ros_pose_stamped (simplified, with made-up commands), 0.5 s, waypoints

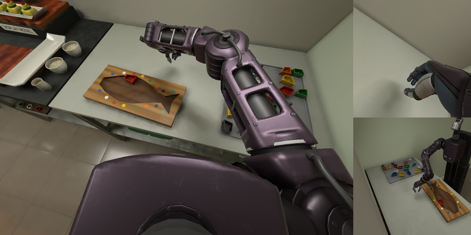R 621 83 80, 6 -3 -100, 86 -51 7, 15, tips 13 26 105, 19 53 105, 5 53 105, -9 34 55, -18 33 50. Base. Camera 111 6 501, 41 4 -91, 11 -99 0
pose: {position: {x: 0.6213, y: 0.0833, z: 0.0796}, orientation: {x: 0.868, y: 0.496, z: 0.021, w: 0.028}}
gripper: {position: 0.0146}
thumb: {thumb_x: 0.0127, thumb_y: 0.0258, thumb_z: 0.1046}
index: {index_x: 0.0194, index_y: 0.0533, index_z: 0.1052}
middle: {middle_x: 0.0048, middle_y: 0.0527, middle_z: 0.1054}
ring: {ring_x: -0.0085, ring_y: 0.0336, ring_z: 0.0553}
little: {little_x: -0.0183, little_y: 0.0329, little_z: 0.0495}
base: {forward: 0.0000, left: 0.0000, turn_left: 0.000}

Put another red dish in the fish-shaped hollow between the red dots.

pose: {position: {x: 0.6213, y: 0.0833, z: 0.0797}, orientation: {x: 0.868, y: 0.496, z: 0.021, w: 0.028}}
gripper: {position: 0.0149}
thumb: {thumb_x: 0.0126, thumb_y: 0.0260, thumb_z: 0.1047}
index: {index_x: 0.0194, index_y: 0.0535, index_z: 0.1049}
middle: {middle_x: 0.0048, middle_y: 0.0526, middle_z: 0.1053}
ring: {ring_x: -0.0086, ring_y: 0.0336, ring_z: 0.0559}
little: {little_x: -0.0183, little_y: 0.0329, little_z: 0.0494}
base: {forward: 0.0037, left: 0.0089, turn_left: -0.096}
